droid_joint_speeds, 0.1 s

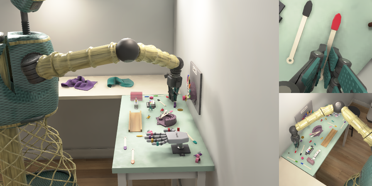R joints 109 38 55 81 -62 -65 -60, 873 -249 37, -1 17 -99, 100 3 0, 8. Torso joints 553. Camera -7 -1924 677, 35 89 -31, 93 -37 -2

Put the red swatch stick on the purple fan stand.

[0.25, 0.33, -0.02, 0.29, -0.10, -0.07, 0.62, 0.96, 0.000]
